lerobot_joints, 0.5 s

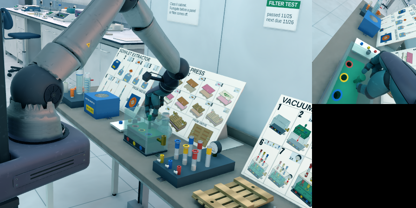R joints -5 51 -8 81 -124 -53 77, 608 119 900, -8 3 -100, 37 93 0, 14, tips 15 27 124, 15 68 126, 6 44 67, -10 41 59, -21 39 54. Torso joints 699. Base. Camera -375 -707 1340, 74 61 -29, 65 -76 7
{"j1.pos": -4.9, "j2.pos": 50.9, "j3.pos": -7.5, "j4.pos": 80.5, "j5.pos": -123.7, "j6.pos": -52.9, "j7.pos": 76.6, "grip.pos": 15, "thumb_x.pos": 14.7, "thumb_y.pos": 26.6, "thumb_z.pos": 124.3, "index_x.pos": 14.7, "index_y.pos": 68.0, "index_z.pos": 125.5, "middle_x.pos": 6.4, "middle_y.pos": 44.1, "middle_z.pos": 67.4, "ring_x.pos": -9.6, "ring_y.pos": 40.5, "ring_z.pos": 59.1, "little_x.pos": -21.3, "little_y.pos": 38.9, "little_z.pos": 53.9, "t1.pos": 699.2, "forward.pos": 0.0, "left.pos": 0.0, "turn_left.pos": 0.0}

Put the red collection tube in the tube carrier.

{"j1.pos": -5.1, "j2.pos": 46.1, "j3.pos": -8.1, "j4.pos": 80.5, "j5.pos": -126.7, "j6.pos": -56.1, "j7.pos": 81.0, "grip.pos": 15, "thumb_x.pos": 14.8, "thumb_y.pos": 26.1, "thumb_z.pos": 124.3, "index_x.pos": 14.4, "index_y.pos": 67.1, "index_z.pos": 125.4, "middle_x.pos": 6.4, "middle_y.pos": 43.8, "middle_z.pos": 73.2, "ring_x.pos": -9.5, "ring_y.pos": 39.7, "ring_z.pos": 66.3, "little_x.pos": -21.4, "little_y.pos": 39.0, "little_z.pos": 57.2, "t1.pos": 699.9, "forward.pos": 0.0, "left.pos": 0.1, "turn_left.pos": 0.0}
